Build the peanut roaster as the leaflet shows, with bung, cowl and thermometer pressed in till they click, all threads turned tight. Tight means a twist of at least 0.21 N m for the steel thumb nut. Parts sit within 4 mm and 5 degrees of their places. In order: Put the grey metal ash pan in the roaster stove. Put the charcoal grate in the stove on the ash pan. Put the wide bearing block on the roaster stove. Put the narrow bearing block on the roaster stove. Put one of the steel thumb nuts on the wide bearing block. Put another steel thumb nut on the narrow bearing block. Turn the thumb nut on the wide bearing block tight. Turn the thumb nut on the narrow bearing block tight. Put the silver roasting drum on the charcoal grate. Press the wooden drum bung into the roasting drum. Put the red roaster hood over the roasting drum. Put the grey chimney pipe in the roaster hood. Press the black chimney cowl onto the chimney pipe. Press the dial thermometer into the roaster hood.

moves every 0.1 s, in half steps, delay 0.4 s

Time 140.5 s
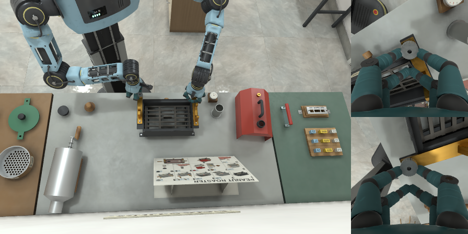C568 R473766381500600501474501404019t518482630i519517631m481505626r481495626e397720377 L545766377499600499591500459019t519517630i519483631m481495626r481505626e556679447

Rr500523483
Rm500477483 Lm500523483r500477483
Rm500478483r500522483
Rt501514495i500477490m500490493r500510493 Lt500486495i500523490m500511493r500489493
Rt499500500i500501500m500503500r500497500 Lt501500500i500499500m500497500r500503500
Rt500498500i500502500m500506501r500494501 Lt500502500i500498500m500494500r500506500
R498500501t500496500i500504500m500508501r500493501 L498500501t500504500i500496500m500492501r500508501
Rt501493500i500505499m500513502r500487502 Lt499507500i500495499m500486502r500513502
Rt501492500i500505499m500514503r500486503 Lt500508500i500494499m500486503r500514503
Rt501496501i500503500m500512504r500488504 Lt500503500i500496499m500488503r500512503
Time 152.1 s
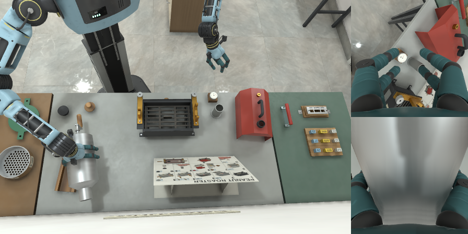C568 R424761303499600499594501534112t519433629i519570628m481570628r481433629e365684346 L578750415544585473561449440034t519525631i519475632m481475631r481525631e556662495

R628442576502442499500e594512479
R625442576502442499500e603508483
R623444577500442500500e609504488
R625446579500442500500e616498493
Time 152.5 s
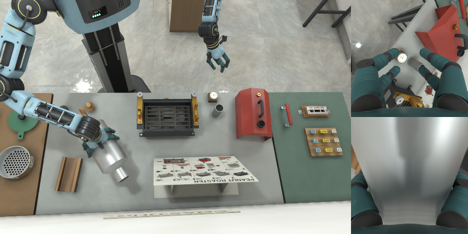C568 R447752316500600499576501565112t519433629i519570628m481570628r481433629e378686342 L578750415544585473561449440034t519525631i519475632m481475631r481525631e556662495

R626450580500442497500e622492500
R626456580500444497500e624488509
R622468581500446497500e626486521
R616484581502448499500
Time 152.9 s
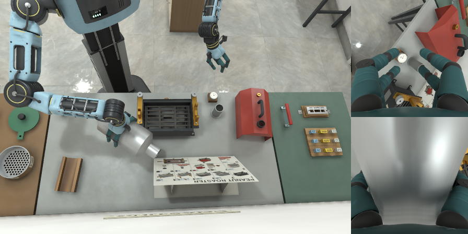C568 R470743329499600500547501588112t519433629i519570628m481570628r481433629e396687339 L578750415544586473561449440034t519525631i519475632m481475631r481525631e556662495

R601506575500458497500
R582528565500470497500t500529506i500448505m500448505
R554544546499482498500
R530556530
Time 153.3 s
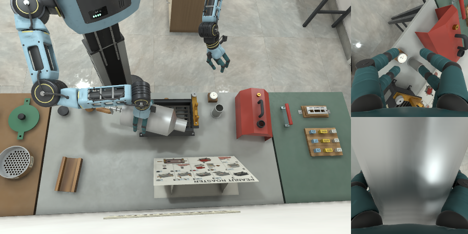C568 R492737343499600500514500599112t519433629i519570628m481570628r481433629e418685342 L578750415544586473561449440034t519525631i519475632m481475631r481525631e556662495

R510556515
R501550507
R496536501
R496522501
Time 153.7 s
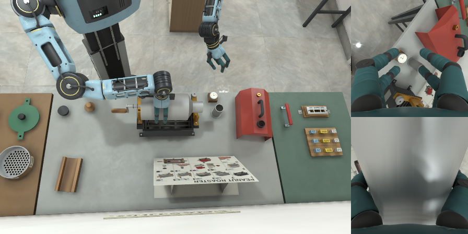C568 R507742354499600500495500600112t519433629i519570628m481570628r481433629e431687350 L579750415544586473561449440034t519525631i519475632m481475631r481525631e556662495

R497510503
hold
R496496501
hold
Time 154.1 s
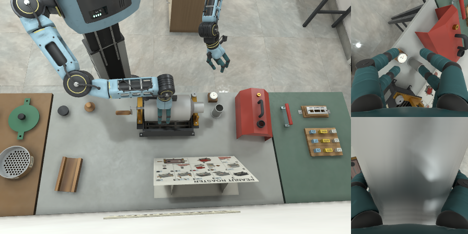C568 R508752355499600500495500600112t519433629i519570628m481570628r481433629e432689352 L578750415544586473561449440034t519525631i519475632m481475631r481525631e556662495

hold
hold
hold
R494494499
hold
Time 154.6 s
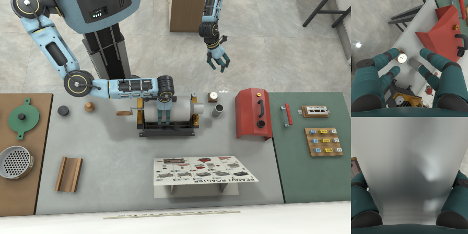C568 R508753355500600500495500600112t519433629i519570628m481570628r481433629e431690352 L578750415544586473561449440034t519525631i519475632m481475631r481525631e556662495

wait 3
R496496501499500498500
R496498501
R496502501
R496504501499500498500
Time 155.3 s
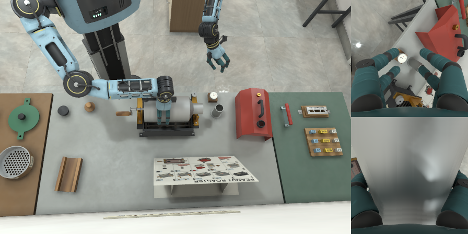C568 R508753355500600500495500600112t519433629i519570628m481570628r481433629e431690352 L578750415544586473561449440034t519525631i519475632m481475631r481525631e556662495

R496506501
R496506501
R496506501t500528506i500448505m500448505
R497506503
R497506503
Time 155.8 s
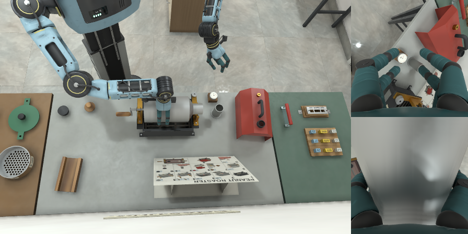C568 R507754355500600499495501600112t519433629i519570628m481570628r481433629e431690352 L578750415544586473561449440034t519525631i519475632m481475631r481525631e556662495

R497506503
R496506501
R496506501
R496506501
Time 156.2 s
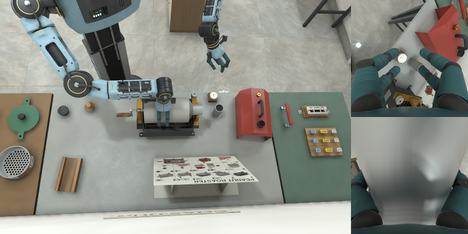C568 R507757355500600499495501600112t519433629i519570628m481570628r481432629e431691353 L578750415544586473561449440034t519525631i519475632m481475631r481525631e556662495

R497506503
hold
hold
hold
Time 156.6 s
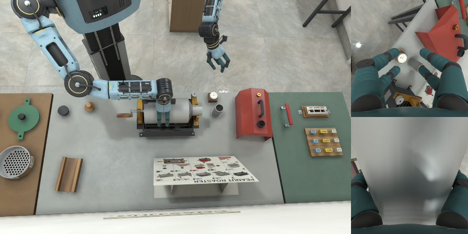C568 R507759355500600499495501600112t519433629i519570628m481569628r481432629e431692353 L578750415544586473561449440034t519525631i519475632m481475631r481525631e556662495

R496494501
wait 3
R497498503t500518505i500466507m500466507r500531506 L484500500t500502500i500498500m500498500r500502500
Rt500504502i500492503m500492503r500507503 L466502497
Rt500499500i500502499m500502499r500499500 L436508491500500503500
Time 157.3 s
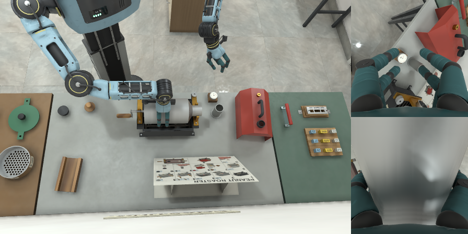C568 R507760355500600499495501600112t519433629i519570628m481569628r481432629e431692354 L578750415544586473561449440034t519525631i519475632m481475631r481525631e556662495

Rt500497500i500504498m500504498r500497500 L408514485497502505500
R497492500t500494497i500507496m500507496r500494497 L378518481495502509500
R497486500t500493496i500510494m500510494r500493496 L360522478493504514500
R496470501i500508495r500495497 L350524476491506520500
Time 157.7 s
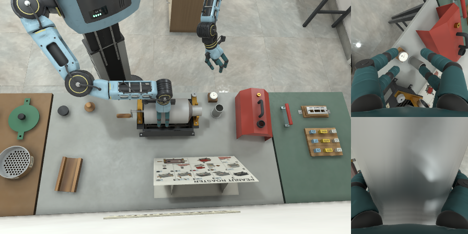C568 R507760355500600499495501600112t519430628i519571628m481571628r481430628e431692354 L574751414544586473562449440037t519526631i519473632m481473631r481527631e557662494

R496454501t500499499i500502499m500502499r500499499 L347524475489506525500
R498436501t500502501i500496503m500496503r500502501 L347524475487508529500
R497426500i500494504m500494504r500502501 L347526475486508530500e500548450
R494420499499500498500 L347526478486508530500e497552446
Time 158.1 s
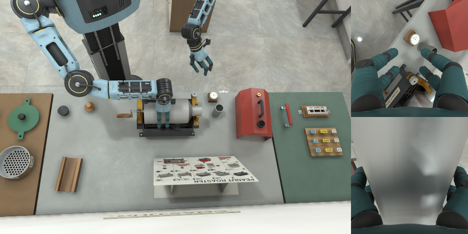C568 R507757355501600499495501600112t519423625i519580623m481580623r481423625e431691353 L551755410537587468564452440038t519527631i519473632m481473631r481527631e558668488

R490422498499500496500 L348526480489508530500
R475426489494500487500 L347526481491508530500
R457434476488500476500 L346526480494508531500
R426450460477500462500 L346526480497508531500
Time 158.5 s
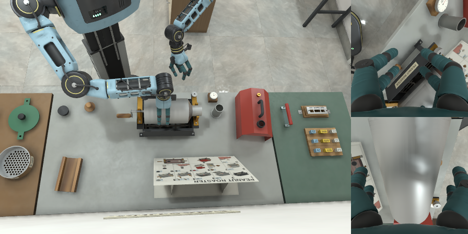C568 R507744355502600498495502600112t519424625i519575626m481576625r481424626e430688350 L521760405518589459570459441038t519527631i519473632m481473631r481527631e558677479

R400468448469500453500 L346526480500508531500
R377488438465502454500 L347526478501510530500
R367500436465502461500 L347524475503510526500
R364512436470502476500 L349524474502512519500
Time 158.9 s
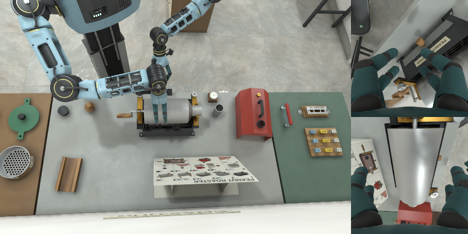C568 R502733351515599491496510599112t519424626i519575626m481575626r481424626e418686343 L497764402502590456573469440038t519527631i519473632m481473631r481527631e554690468

R364520436474502490500 L351524470502514512500
R367528436480504504500 L353524463499518508500
R367530436485506513500 L355524456496522511500
R368532438487506519500 L360524450492524519500
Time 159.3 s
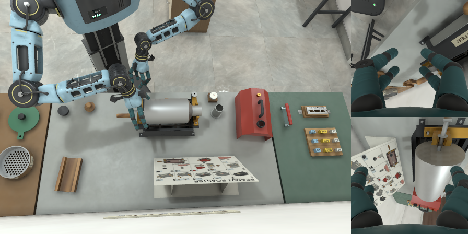C568 R480732339538588471502531595112t519424626i519575626m481575626r481424626e385686340 L469769397485589457574481435038t519527631i519473632m481473631r481527631e543703455

R370534436489506522500 L366522447489526530500
R371534438489506525500 L377522448486526543500
R371534438490508526500 L391520450485526551500
R372534439490508526500 L415520456488522549500
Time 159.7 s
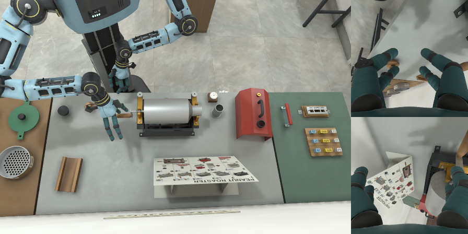C568 R456737327533586460503541591112t519424626i519575626m481575626r481424626e363678344 L443774389474587458567485427038t519527631i519473632m481473631r481527631e526712442

R375536440492508525500 L437516464489518540500
R385534445491506520500 L461512475493512526500
R400528451491504515500 L480510485496506517500
R424520464492504509500 L493506495
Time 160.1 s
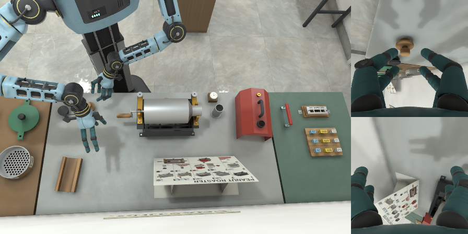C568 R433744315519587454500547588112t519424626i519575626m481575626r481424626e352670350 L421777380446573458558496418038t519527631i519473632m481473631r481527631e516714436

R451512478
R474504490
R490500498498500501500
hold
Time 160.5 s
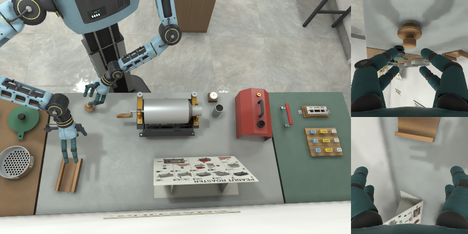C568 R414749305509586450498551586112t519424626i519575626m481575626r481424626e346665354 L415779376435565459554500416038t519527631i519473632m481473631r481527631e512713433

hold
L501500502
hold
hold
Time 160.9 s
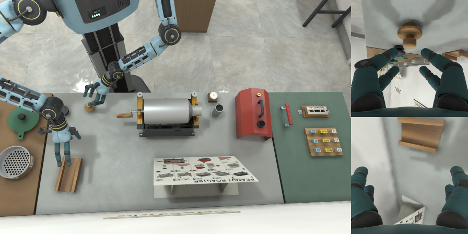C568 R411750304508585449498552586112t519424626i519575626m481575626r481424626e345664355 L415779376435564459554501416038t519527631i519473632m481473631r481527631e512713433

R504498505
R505498506
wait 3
L492510499
L481520492
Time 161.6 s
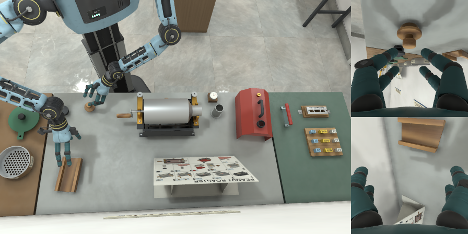C568 R411750304508585449498552586112t519424626i519575626m481575626r481424626e345664355 L415779376435564459554500416038t519527631i519473632m481473631r481527631e512713433

L473530486499500498500
L468532483
L472528484
L478518489
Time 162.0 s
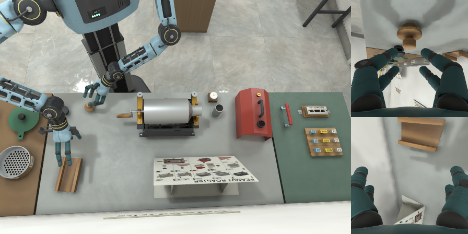C568 R412750304508585449498552586112t519424626i519575626m481575626r481424626e345664355 L414781375435564459554501416038t519527631i519473632m481473631r481527631e510714433

R503498503 L491508495
L497502500
hold
hold
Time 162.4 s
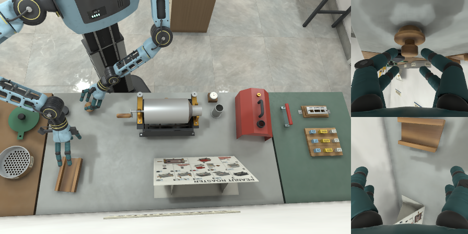C568 R411750304508585449498552586112t519424626i519575626m481575626r481424626e345664355 L409786372435564459554500416038t519527631i519473632m481473631r481527631e502714430

hold
Lt500493500i500507500m500506500r500494500
Lt500487500i500513500m500512500r500488500
Lt500487500i500513500m500512500r500488500
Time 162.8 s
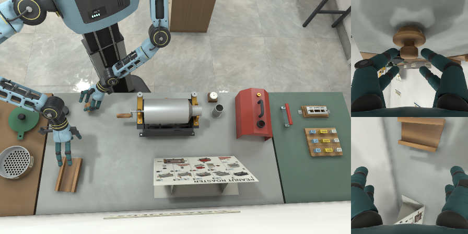C568 R412750304508585449498552586112t519424626i519575626m481575626r481424626e345664355 L409787372436564459554500416038t519527631i519473632m481473631r481527631e501714430

Lt500497499i500503499m500511500r500489500
Lt500490495i500518493m500512495r500488495
L500500503t500480489i500533482m500524486r500476486
L500498503t500472485i500543473m500531478r500469478
L500490503t500473486m500524483r500476483
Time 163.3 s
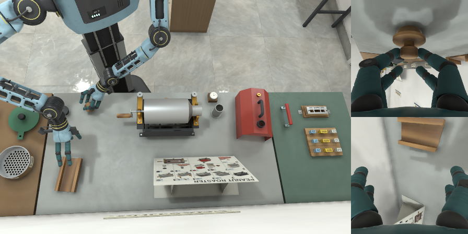C568 R412750304508585449498552586112t519424626i519575626m481575626r481424626e345664355 L409787372436564459554500416024t519519633i519478633m481483631r481517631e501714430

L500480503t500472486i500543473m500523484r500477484
L498470501
L498464501
L500468503
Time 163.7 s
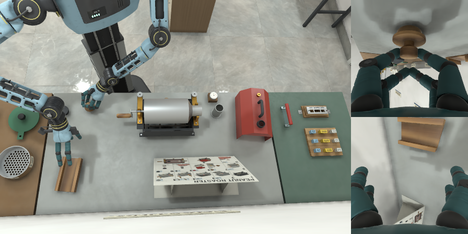C568 R412750304508585449498552586112t519424626i519575626m481575626r481424626e345664355 L408786372436565459554500416021t519517630i519480631m481495626r481505626e501714430

L500476503
L500486503
hold
L500496503500500503500
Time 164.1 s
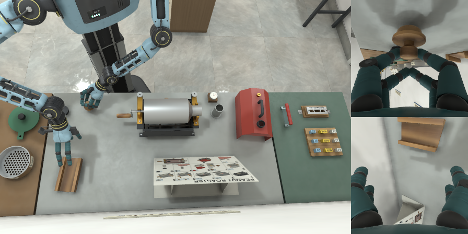C568 R412750304508585449498552586112t519424626i519575626m481575626r481424626e345664355 L408782372436565459554500416021t519517630i519480631m481495626r481505626e504713429

hold
hold
R495498494500506497500t499507504i500494504m500494504r500507504
R488498482499514493500t499513505i500488505m500488505r500513505
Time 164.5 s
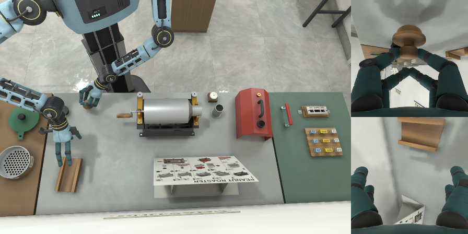C568 R412750304508585449498552586112t519424626i519575626m481575626r481424626e345664355 L408779372436565459554500416021t519517630i519480631m481495626r481505626e505713429

R475498461497528487500t500512505i500488505m500488505r500513505
R462498441496542480500t500510503i500488503m500488503r500511503
R447498417496558473500t500514501i500487501m500487501r500514501
R439498400493568467500t500512500i500488500m500487500r500513500
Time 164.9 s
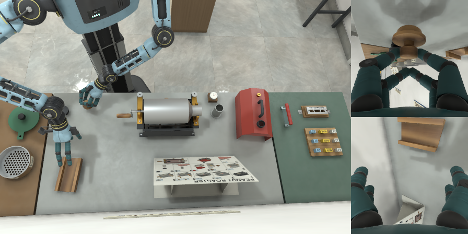C568 R411750303508585449500552586112t519428628i519573627m481573627r481427627e345664355 L408779372435564459554500416021t519517630i519480631m481495626r481505626e505713429

R434496391492574462500t500511500i500489500m500488500r500512500
R434496391491574461500t500502500i500494501m500494501r500505501
R439496400491568464500t500513500i500478500m500479500r500521500
R447496417493558469500t500504500i500494500m500493500r500507500
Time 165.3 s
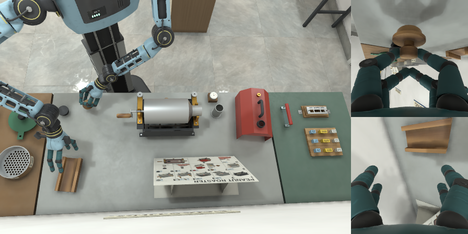C568 R404750291505584445530551581097t518444632i519557631m481557631r481443631e346664354 L408779372435564459554500416021t519517630i519480631m481495626r481505626e505713429

R462496441492542478500t500516499i500477498m500476498r500524498 L501500504
R477496462494526487500t500496499i500508499m500508499r500492499
R488496482496514493500i500509499
Rt500491500m500514500
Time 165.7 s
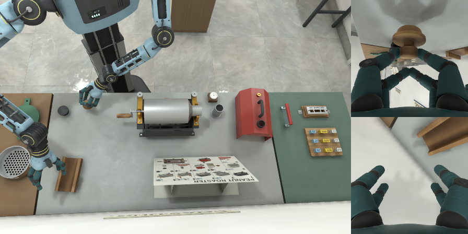C568 R392750272499581441571542557071t518455632i519542632m481542632r481458632e348667352 L408779372435564459554500416021t519517630i519480631m481495626r481505626e505713429

hold
hold
Rr500499500 L501498502t500473487i500543472
hold
